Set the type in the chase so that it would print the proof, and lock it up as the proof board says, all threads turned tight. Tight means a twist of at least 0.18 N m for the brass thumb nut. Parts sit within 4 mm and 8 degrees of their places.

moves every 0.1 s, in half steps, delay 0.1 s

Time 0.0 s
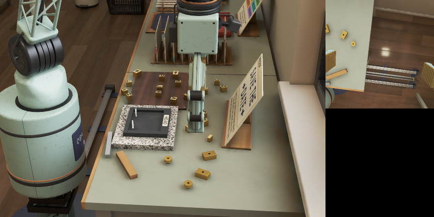C531 R521643492500600500491500400176e445519574

hold
B500499502
B500496507
B500492514
B500488521
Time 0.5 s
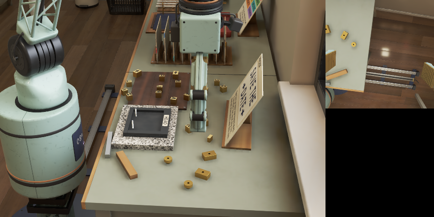C531 R523643494500600500493500400176e446519573

B500484529
B499479536
B498475542
B497471547
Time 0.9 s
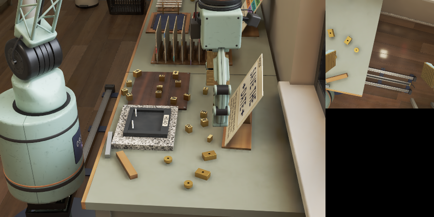C531 R535643500500600500503500400176e450519571

B496467553
B494462559
B491459564
B489455569
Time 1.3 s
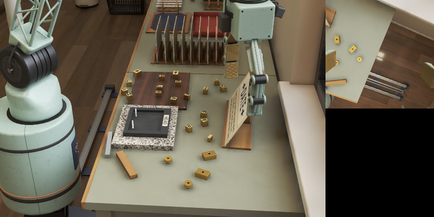C531 R552643511499600499521500402176e456519567

B486452573
B481450576
B477448578
B474447581
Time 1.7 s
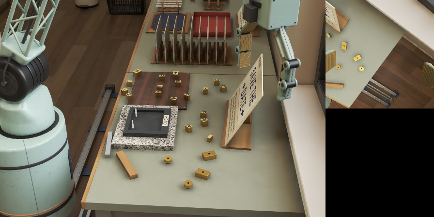C531 R566643529499600499542499409176e460519561

B469447583
B465449584
B462450585
B459453585
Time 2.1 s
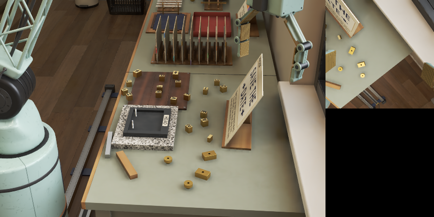C531 R570643549499600499564499423176e459519554

B457456583
B455460582
B454465580
B454469578
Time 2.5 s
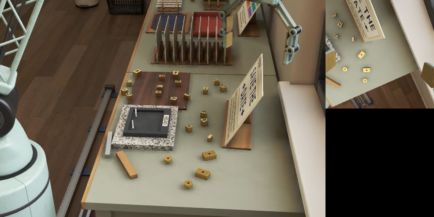C531 R562643570500600499581500441176e454519547

B456473575
B457477571
B460482566
B463486562
